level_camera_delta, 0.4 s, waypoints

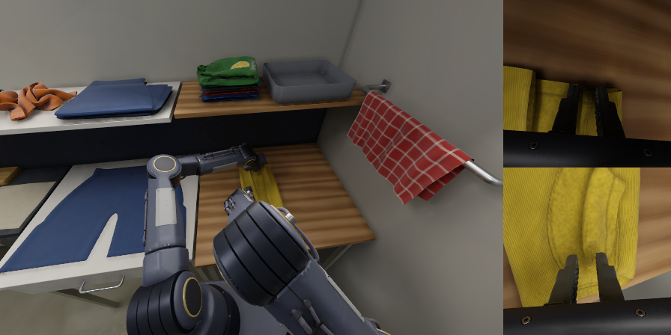R 56 657 323, 42 90 13, 89 -44 12, 18. L 42 676 664, 29 81 51, 91 -41 12, 17. Base. Head 14 46. Camera 1469, 0 72 70, 100 0 0

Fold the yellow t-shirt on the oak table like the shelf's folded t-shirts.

R506478500497500520500 L484486499497500509504 B500500500 E499500
